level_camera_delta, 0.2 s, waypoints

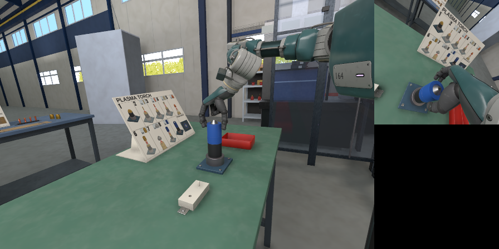R 85 159 609, -1 100 0, -74 0 68, 62, tips 14 8 125, 24 85 126, 6 85 125, -10 42 58, -22 40 53. Base. Camera 1176, -2 24 97, 100 6 0

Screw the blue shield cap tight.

R500500500500500500507t501496500i500504500m500503500r500499504l500499504 B500500500
